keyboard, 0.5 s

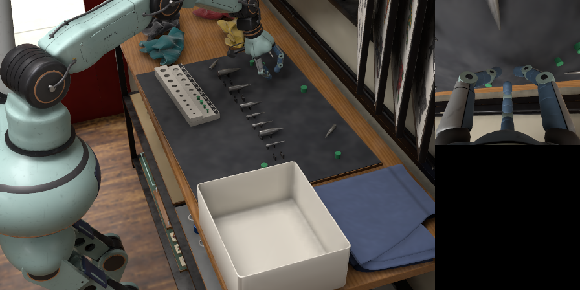R 131 1087 1747, 34 94 5, 33 -17 93, 24, tips 0 -20 146, 18 10 147, -17 10 146. Base. Camera 1151, -2 62 78, 100 3 0

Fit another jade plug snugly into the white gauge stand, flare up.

B 3 43 0.0
